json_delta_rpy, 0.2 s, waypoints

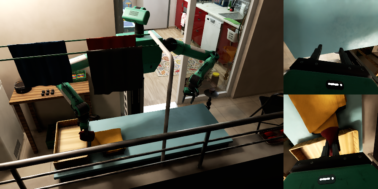R 472 -512 960, -1 0 -100, 98 -22 -2, 10. L 386 298 971, -6 -16 -99, -33 -93 17, 59. Base. Camera 1570 -499 2013, -77 27 -58, 32 95 1

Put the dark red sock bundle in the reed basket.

{"right": {"position": {"x": 11.3, "y": -33.4, "z": -1.1}, "rotation": {"roll": -0.1, "pitch": -0.2, "yaw": 1.7}, "grip": 0.05}, "left": {"rotation": {"roll": -0.1, "pitch": 0.0, "yaw": 0.0}}}
